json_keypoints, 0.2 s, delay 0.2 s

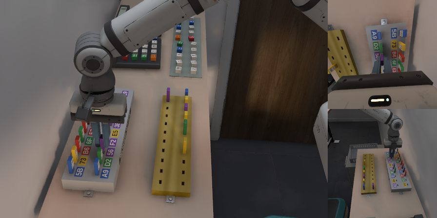R 695 142 35, 0 0 -100, 100 5 0, 7. Camera 498 773 636, 8 -78 -62, -99 -12 3
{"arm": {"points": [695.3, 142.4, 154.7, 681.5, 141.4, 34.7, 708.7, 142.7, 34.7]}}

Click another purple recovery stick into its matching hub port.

{"arm": {"points": [695.0, 142.2, 134.6, 684.9, 141.5, 14.6, 705.1, 142.5, 14.6]}}
